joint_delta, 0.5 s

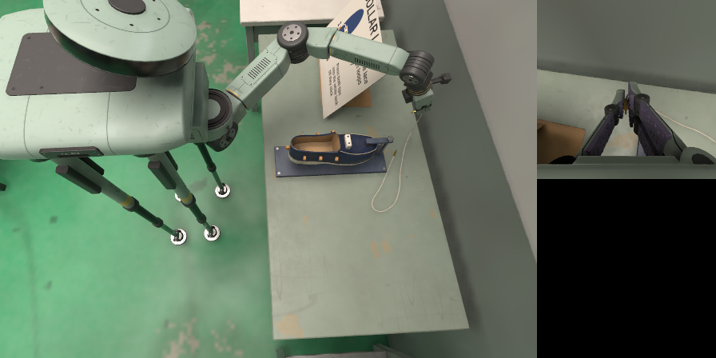R joints -48 103 81 82 98 78 -43, 913 78 154, 49 7 -87, 13 -99 0, 5. Torso joints 608. Base. Camera 366 -488 1024, 2 36 -93, 100 -5 0

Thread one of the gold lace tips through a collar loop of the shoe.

R497501498503499500500495 B461525481
